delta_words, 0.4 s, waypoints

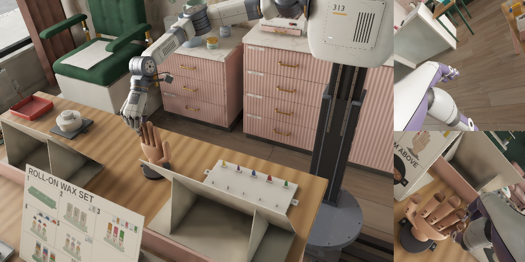R -254 734 936, -3 100 -6, -32 -6 -95, 3, tips 16 34 124, 16 59 125, 7 45 63, -10 43 56, -22 42 51. L 510 482 656, 0 100 0, 17 0 99, 96, tips 15 12 123, 21 -106 124, 4 -106 125, -13 -107 122, -28 -104 102. Base. Camera 913, -5 62 78, 100 8 0

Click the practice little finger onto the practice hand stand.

R left 1 up 3 tipaway 0 close 3t501514495i503486495m500500500r500500500l501499501 L left 4 near 2 tipaway 0 B500501500
